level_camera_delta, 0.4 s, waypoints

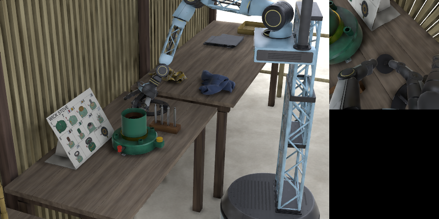R -166 1332 2769, -53 79 -29, -48 0 88, 30, tips 0 -31 176, 30 124 157, 0 22 177, -30 123 159. Base. Camera 1420, 0 43 90, 100 0 0

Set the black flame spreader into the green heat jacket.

R500517509500500501501t500502500i500501499m500504500r500502498 B500500500
